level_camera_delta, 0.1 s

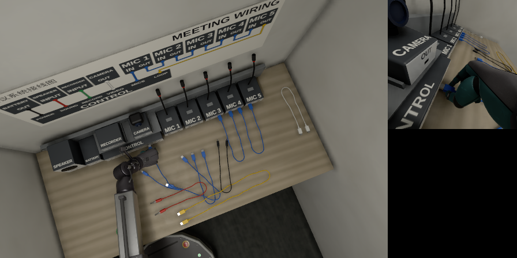R -219 1372 145, -10 94 31, 96 0 29, 0, tips 15 37 121, 16 62 122, 7 32 76, -8 29 71, -16 29 62. Base. Camera 1404, 0 98 18, 100 0 0

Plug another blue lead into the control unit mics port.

R499500503t505530485i505471488m500500500r500500498l501500502 B500500500
